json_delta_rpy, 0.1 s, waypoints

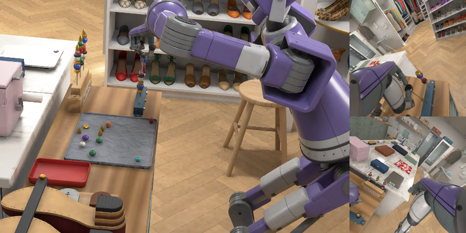R 517 -324 421, 0 0 -100, 100 0 0, 96, tips 15 -12 123, 21 106 124, 4 106 125, -13 107 122. L 508 -136 171, 2 -2 -100, -73 69 -3, 8, tips 18 -30 106, 18 -62 108, 6 -45 64, -10 -42 58. Base. Camera 343 1640 879, 2 -89 -46, -99 -7 9

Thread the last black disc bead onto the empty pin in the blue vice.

{"right": {"position": {"x": 0.4, "y": 0.5, "z": 0.0}}, "left": {"position": {"x": 1.1, "y": 1.2, "z": -2.7}, "grip": 0.00, "thumb": {"thumb_x": 0.2, "thumb_y": -3.0, "thumb_z": -1.9}, "index": {"index_x": 0.9, "index_y": 5.2, "index_z": -2.3}, "middle": {"middle_x": 0.0, "middle_y": -0.1, "middle_z": 0.0}, "ring": {"ring_x": 0.0, "ring_y": 1.3, "ring_z": 1.0}}, "base": {"forward": 0.1, "left": -0.1, "turn_left": 0.0}}
